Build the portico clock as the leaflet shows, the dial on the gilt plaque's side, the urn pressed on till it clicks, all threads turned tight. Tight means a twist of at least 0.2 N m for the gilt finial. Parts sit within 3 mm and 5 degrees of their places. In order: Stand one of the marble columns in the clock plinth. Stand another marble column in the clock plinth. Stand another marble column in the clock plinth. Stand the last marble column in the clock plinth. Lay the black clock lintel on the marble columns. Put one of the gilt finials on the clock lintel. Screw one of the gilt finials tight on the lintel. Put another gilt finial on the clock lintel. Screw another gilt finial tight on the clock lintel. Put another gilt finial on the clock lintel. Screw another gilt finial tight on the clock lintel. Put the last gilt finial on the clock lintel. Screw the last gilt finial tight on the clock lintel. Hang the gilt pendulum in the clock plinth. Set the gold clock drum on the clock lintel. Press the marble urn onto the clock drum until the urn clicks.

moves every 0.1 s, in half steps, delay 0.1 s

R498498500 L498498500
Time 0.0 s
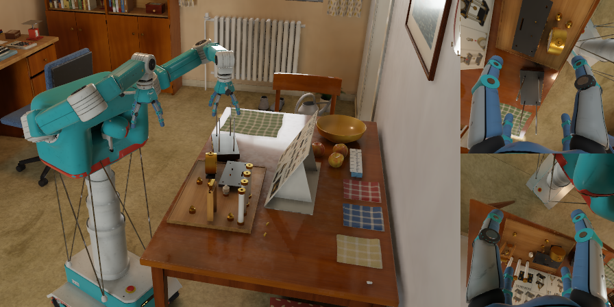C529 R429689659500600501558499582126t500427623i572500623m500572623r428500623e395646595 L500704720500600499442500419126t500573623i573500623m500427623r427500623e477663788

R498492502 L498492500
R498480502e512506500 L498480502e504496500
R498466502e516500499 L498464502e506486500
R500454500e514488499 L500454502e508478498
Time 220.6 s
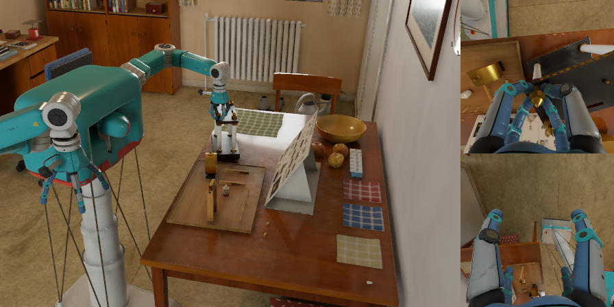C529 R412662494500600500455500589126t500427623i572500623m500572623r428500623e344636499 L495723741500600500454500589018t500515622i516500621m500484622r484500622e433665777

L498496500498590500500t500482489i476500484m500526483r526500483
L498496500498608500500t500483490i477500486m500524485r525500485
L498496500498610500500r525500484
L498496500500610500500t500480488i474500483m500527482r528500481
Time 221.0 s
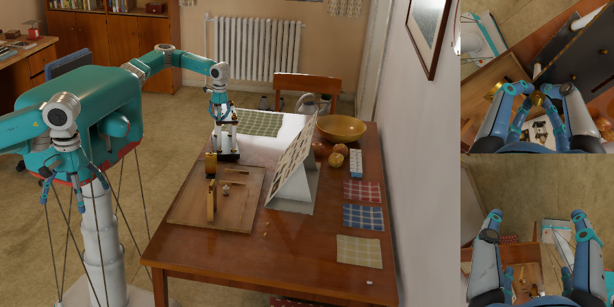C529 R412662494500600500455500589126t500427623i572500623m500572623r428500623e344636499 L495723741500600500516500599018t500515622i516500621m500484622r484500622e432665777

L498496500500610500500t500478485i471500479m500530478r531500477
L498496500500610500500t500476483i468500475m500533474r534500473
L498496500498610500500
L498496500498610500500i469500476
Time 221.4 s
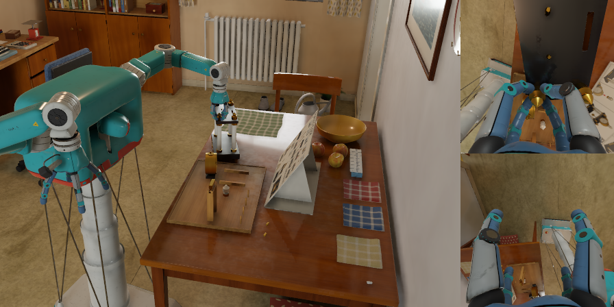C529 R412662494500600500455500589126t500427623i572500623m500572623r428500623e344636499 L495723741500600500583500556018t500515622i515500621m500484622r484500622e433666777

L498496500498610500500r533500474
L498496500500610500500
L498496500500610500500e500492500
L498496500500610500500
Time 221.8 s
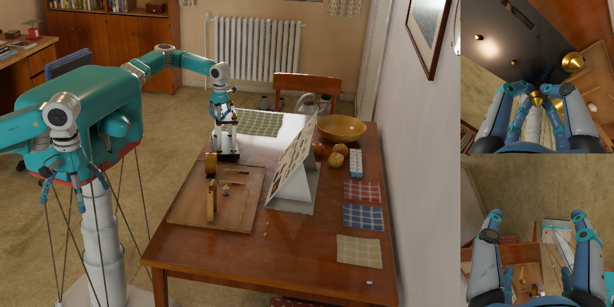C529 R412662494500600500455500589126t500427623i572500623m500572623r428500623e344636499 L496723741500600500598500478018t500515622i515500621m500484622r484500622e433665777

L498496500498610500500t500479486i472500480m500530478r530500478
L498496500498610500500t500483490i478500486m500524485r524500484
L498496500500610500500
L498496500500612500500
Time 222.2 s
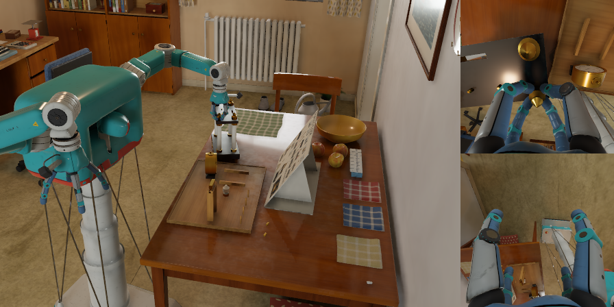C529 R412662494500600500455500589126t500427623i572500623m500572623r428500623e344636499 L495723741500600500551500414018t500515622i515500621m500484622r484500622e432665777

L498496500500612500500
L498496500500610500500
L498496500500610502500
L498496500500610502500
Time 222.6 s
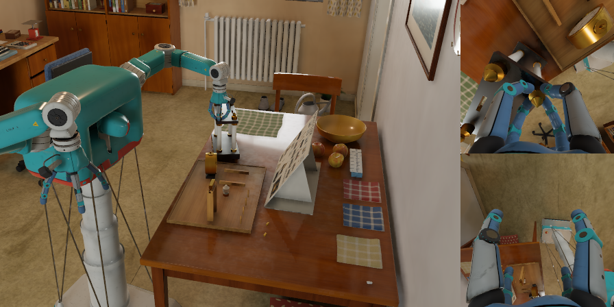C529 R412662494500600500455500589126t500427623i572500623m500572623r428500623e344636499 L495723741500600500472500404018t500515622i516500621m500484622r484500622e433665777

L498496500498600500500t500482489i476500484m500526483r526500482
L498496500498562500500t500479487i472500481m500529480r529500479
Lt500477485i469500478m500532476r532500476
Lt500476484i468500476m500533474r533500474
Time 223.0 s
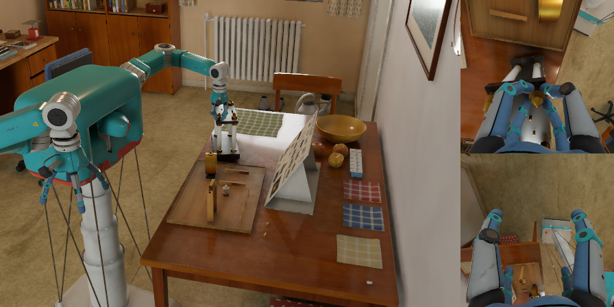C529 R412662494500600500455500589126t500427623i572500623m500572623r428500623e344636499 L495723741500600500425500434018t500515622i516500621m500484622r484500622e433665777

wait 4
L498494500
hold
hold
Lt500482490i476500485m500525484r525500484
Lt500495497i492500496m500508496r508500496
Lt500501500i501500500m500499500r499500500
Lt500502500i502500500m500498500r498500500
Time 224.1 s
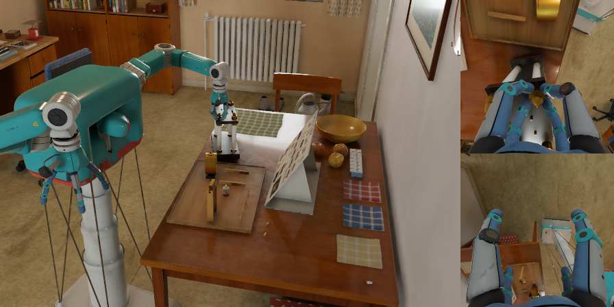C529 R412662494500600500455500589126t500427623i572500623m500572623r428500623e344636499 L495723741500600500425500434019t500516622i517500622m500483622r484500622e433665777

Lt500503500i503500500m500497500r497500500
L500498500500502500500t500504500i504500500m500497500r496500500
L500498500t500506500i506500500m500494500r494500500
Lt500506501i505500501r494500501
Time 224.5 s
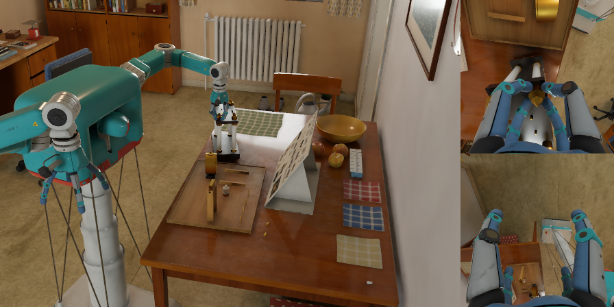C529 R411662494500600500455500589126t500427623i572500623m500572623r428500623e344636499 L495723741500600500424500435027t500520622i520500622m500480622r480500622e433665777

Li504500501m500496501
hold
Lt500501500
Lt500501500r499500500
Li501500500
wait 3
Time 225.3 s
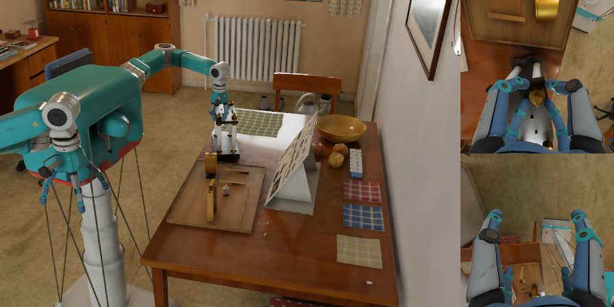C529 R411662494500600500455500589126t500427623i572500623m500572623r428500623e344636499 L495723741500600500424500435037t500526623i526500623m500475623r475500623e433665777

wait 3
L500474500
L500446502
L504424502500498500500
L508414506500496500500
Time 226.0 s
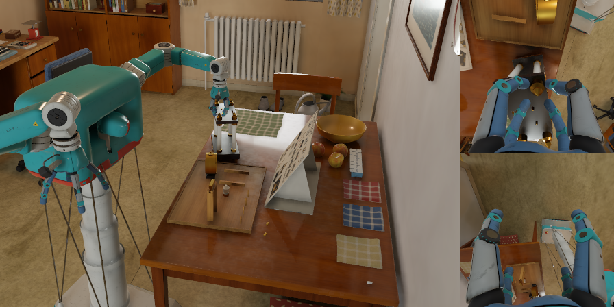C529 R411662494500600500455500589126t500427623i572500623m500572623r428500623e344636499 L496713741500600500425500434037t500526623i526500623m500475623r474500623e433663777

L520400511500492500500
L533390517500488500500
L539384521502486500500
L539386521502486500500
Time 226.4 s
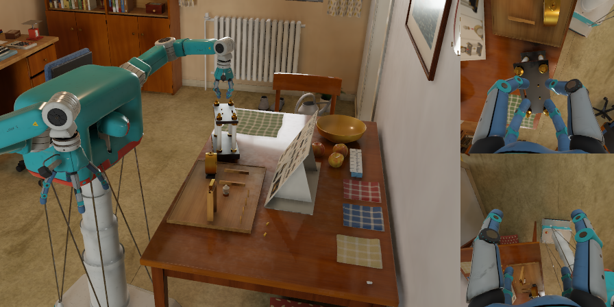C529 R412662494500600500455500589126t500427623i572500623m500572623r428500623e344636499 L502691744500600500430500429037t500526623i526500623m500475623r474500623e438654774

L537394519500486500500
L533404517500488500500
L523426513500490500500
L514450509500494500500
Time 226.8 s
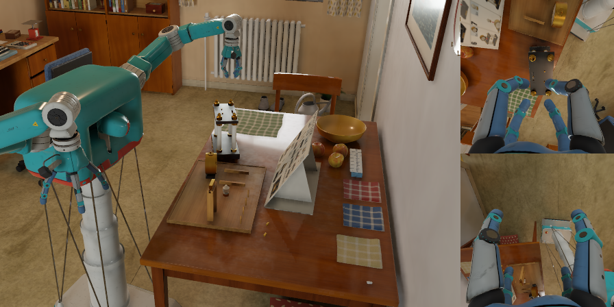C529 R412662494500600500455500589126t500427623i572500623m500572623r428500623e344636499 L508671748500600499437500423037t500526623i526500623m500475623r474500623e443641769

L508474506502496500500
hold
hold
hold
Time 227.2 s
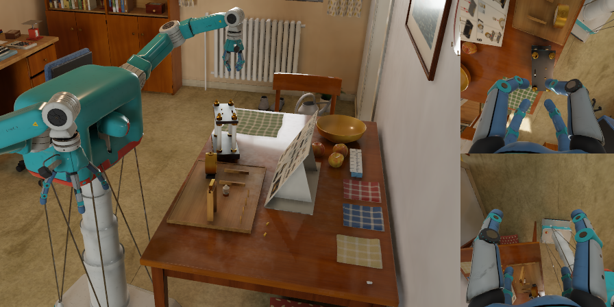C529 R411662494500600500455500589126t500427623i572500623m500572623r428500623e344636499 L510668749500600500438500422037t500526623i526500623m500475623r474500623e444638767

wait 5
L500498500
L500498498500502500500
L502498498
L502498498
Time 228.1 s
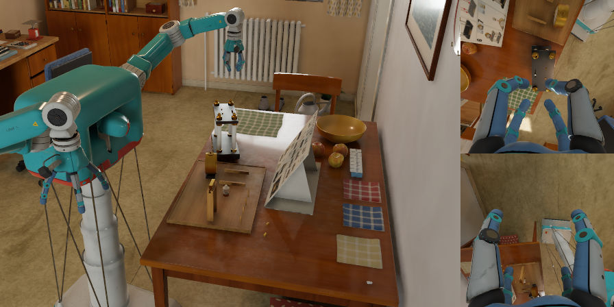C529 R412662494500600500455500589126t500427623i572500623m500572623r428500623e344636499 L510668748500600500437500422037t500526623i526500623m500475623r474500623e444638767

L502498498502500500500
hold
L502496498502502498500e504504500
Le504504500
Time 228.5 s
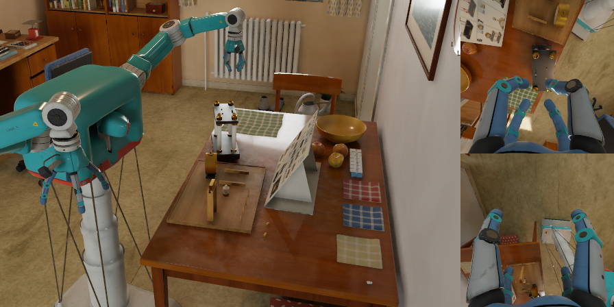C529 R411662494500600500455500589126t500427623i572500623m500572623r428500623e344636499 L510668748500600502437501422037t500526623i526500623m500475623r474500623e444637766

L502496498
L502496500502500500500
Le506496498
L502496500e504500500
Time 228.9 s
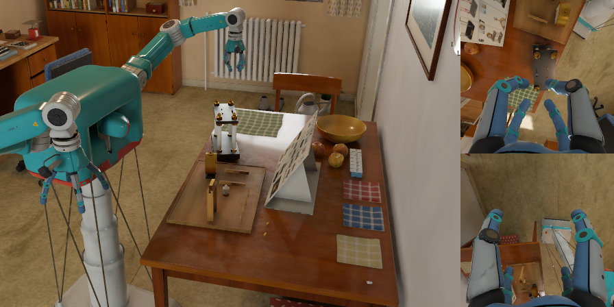C529 R411662494500600500455500589126t500427623i572500623m500572623r428500623e344636499 L511668748501600503437502422037t500526623i526500623m500475623r474500623e445637766

L502496498e504500500
L500496500502500500500e502498498
Le500496500
L498494502
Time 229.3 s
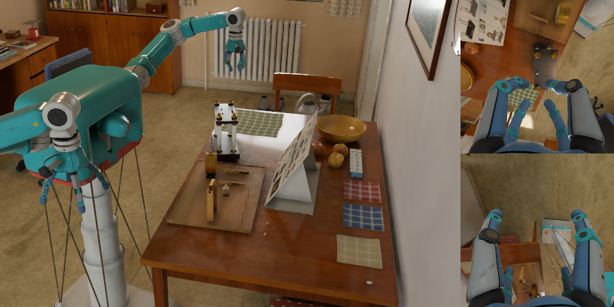C529 R412662494500600500455500589126t500427623i572500623m500572623r428500623e344636499 L511667748501600503437503423037t500526623i526500623m500475623r474500623e445636766

hold
L498496504
L498496504500498500500e496494500
L498496502498498500500e498500502
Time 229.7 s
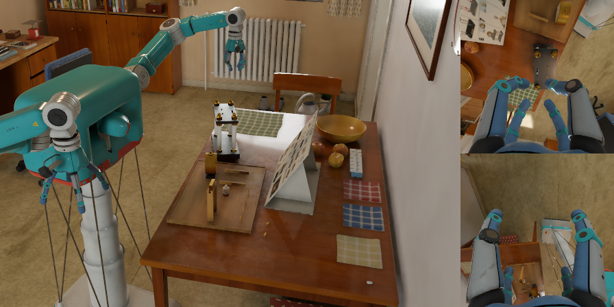C529 R411662494500600500455500589126t500427623i572500623m500572623r428500623e344636499 L511667748501600504437503422037t500526623i526500623m500475623r474500623e444635766

L498498502e498502504
L496498502e496500504
L496498502e496500504
L496498502498498500500e496500504
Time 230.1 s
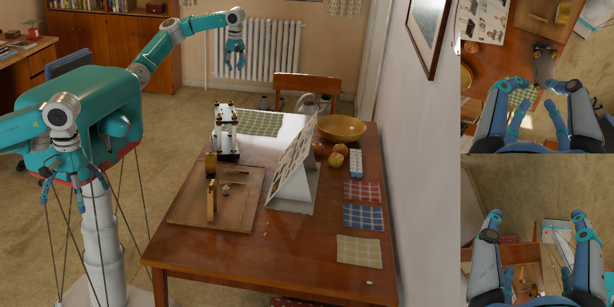C529 R412662494500600500455500589126t500427623i572500623m500572623r428500623e344636499 L511667748501600503437503422037t500526623i526500623m500475623r474500623e444635766

L496500502
L496500502498500500500
L496500502498500502500
L496500500
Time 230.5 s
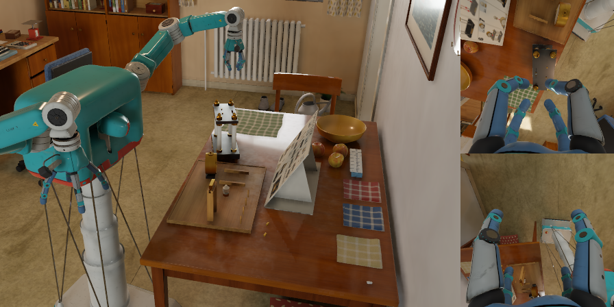C529 R412662494500600500455500589126t500427623i572500623m500572623r428500623e344636499 L510667749500600501438501422037t500526623i526500623m500475623r474500623e443635766

hold
L498500500498500500500
hold
L498498502
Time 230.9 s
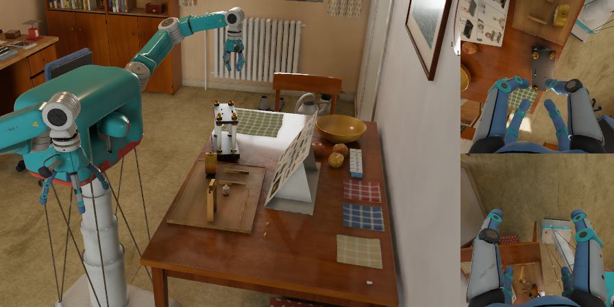C529 R412662494500600500455500589126t500427623i572500623m500572623r428500623e344636499 L510668749500600500438500422037t500526623i526500623m500475623r474500623e443635767

hold
L498498500
L498498500
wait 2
L495504478500498500500t500509500i509500500m500491500r491500500
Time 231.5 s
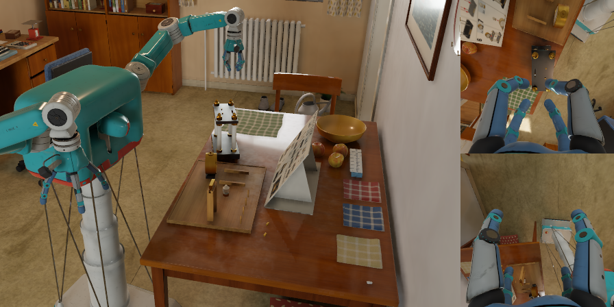C529 R412662494500600500455500589126t500427623i572500623m500572623r428500623e344636499 L510668749500600500438500422037t500526623i526500623m500475623r474500623e443635767

L490510454500496500500t500512500i512500500m500488500r488500500
L485518425500492500500
L482526405500488500500m500493500
L480534391500488500500
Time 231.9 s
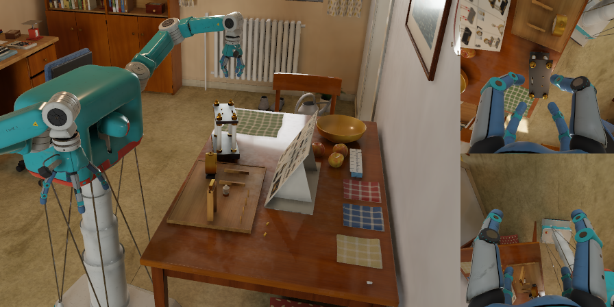C529 R411662494500600500455500589126t500427623i572500623m500572623r428500623e344636499 L507672734500600500443500418060t500537623i536500623m500464623r464500623e445636766

L480536383500488500500
L480538381500486500500
L478540383500486500500
L478544385498486500500
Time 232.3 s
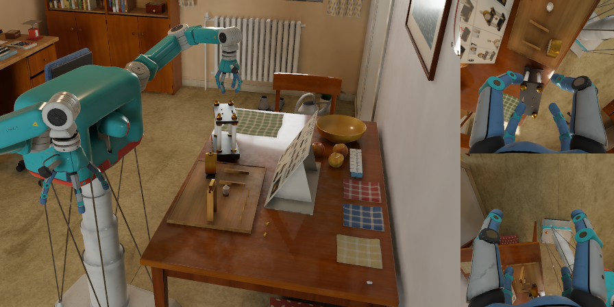C529 R412662494500600500455500589126t500427623i572500623m500572623r428500623e344636499 L503681708500600501451500413062t500538623i537500623m500463623r463500623e457643761

L478546385498486500500e568536453
L478548387500486500500
L480548387500488498500
L480552387498488498500
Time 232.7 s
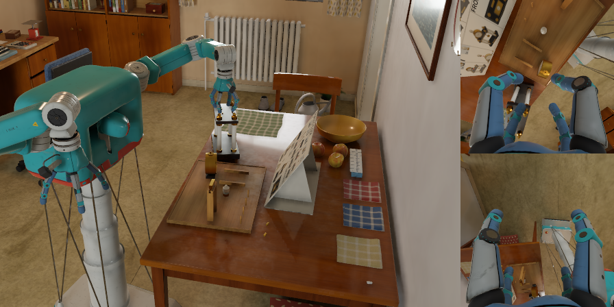C529 R412662494500600500455500589126t500427623i572500623m500572623r428500623e344636499 L499692683500600501459501409062t500538623i538500623m500463623r463500623e473651749

L480554389498488500500
L478558391500488500500
L480560393500488500500
L480560393500488500500
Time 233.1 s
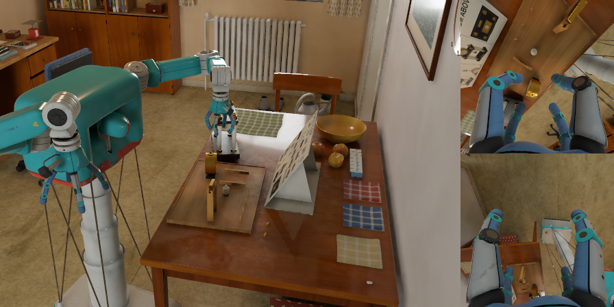C529 R412662494500600500455500589126t500427623i572500623m500572623r428500623e344636499 L496705659500600501468500405062t500538623i538500623m500463623r463500623e485661730

L480562393498488498500
L480564395498488498500
L480564401500490500500
L483556413500492500500
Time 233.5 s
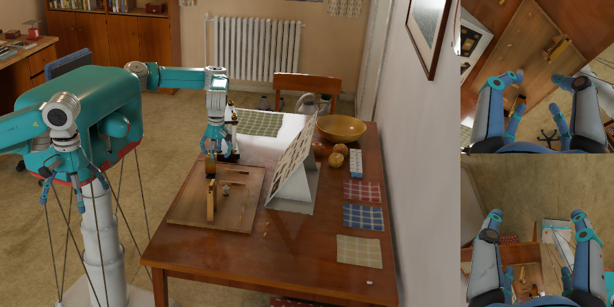C529 R412662494500600500455500589126t500427623i572500623m500572623r428500623e344636499 L492719636499600501476500403062t500538623i538500623m500463623r463500623e491671708

L485546426498492498500
L488532450498494498500
L493518470
L498508488
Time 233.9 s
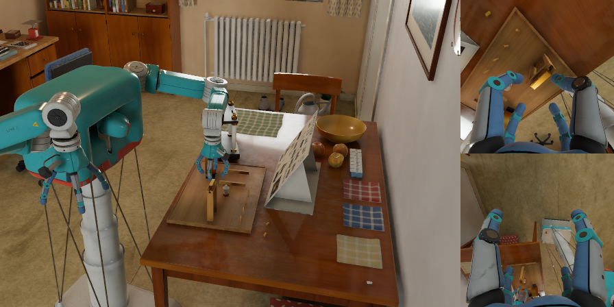C529 R412662494500600500455500589126t500427623i572500623m500572623r428500623e344636499 L490727624500600500480500402062t500538623i538500623m500463623r463500623e490676697

L498500496
hold
hold
hold
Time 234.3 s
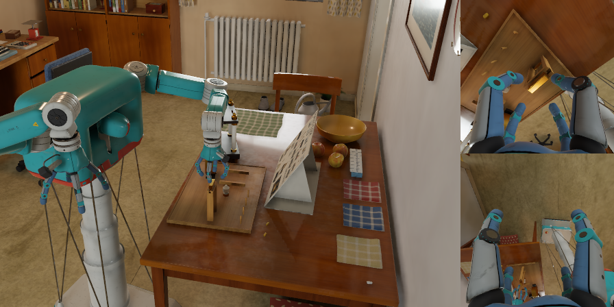C529 R412662494500600500455500589126t500427623i572500623m500572623r428500623e344636499 L490727624500600500480500402062t500538623i538500623m500463623r463500623e490676696

hold
L498520500500498500500
L498540500
L496544500
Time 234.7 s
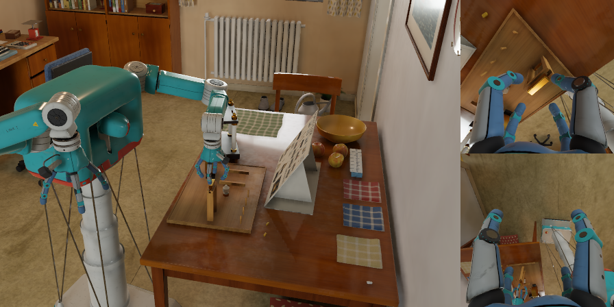C529 R412662494500600500455500589126t500427623i572500623m500572623r428500623e344636499 L490732624500600500481500402062t500538623i538500623m500463623r463500623e490679696

L498536500
L498520500
hold
hold
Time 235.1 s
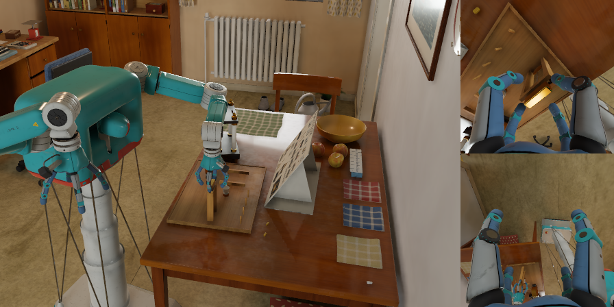C529 R412662494500600500455500589126t500427623i572500623m500572623r428500623e344636499 L490737624500600500481500402062t500538623i538500623m500463623r463500623e489681696

Lt500496500i496500500m500504500r504500500
Lt500488500i488500500m500512500r512500500
Lm500512500
Lt500488500i488500500m500513500r512500500
Lt500500499i488500500m500501499r512500500
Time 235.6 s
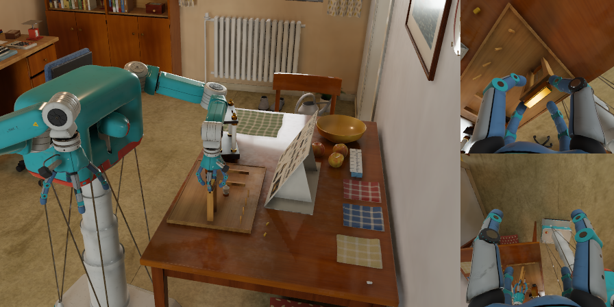C529 R412662494500600500455500589126t500427623i572500623m500572623r428500623e344636499 L490737623500600500481500402054t500533624i528500623m500466625r472500623e489681696

Li488500500r512500500
Li488500500r512500500
Lt500494499i495500499m500507498r505500499
Lt500488497i494500495m500515496r507500495
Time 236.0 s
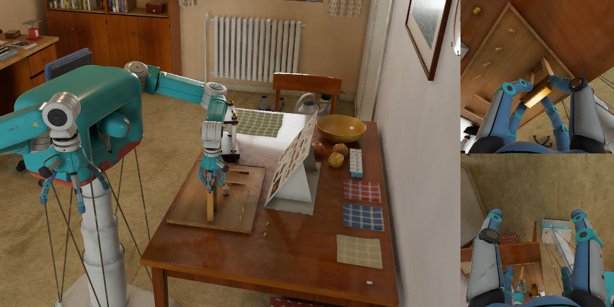C529 R412662494500600500455500589126t500427623i572500623m500572623r428500623e344636499 L490737624500600500481500402055t500534623i516500623m500466624r484500624e489681696

Lt500483495i489500491m500523492r511500491
Lt500481494i488500491m500526491r513500491
Li490500494r510500494
hold
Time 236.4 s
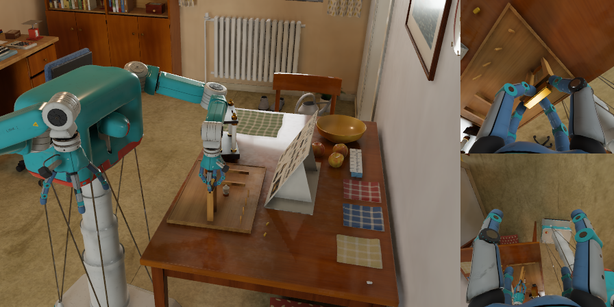C529 R412662494500600500455500589126t500427623i572500623m500572623r428500623e344636499 L490737624500600500481500402054t500533624i512500619m500466624r489500619e489681696

hold
L498478502
L498456502
L500438500
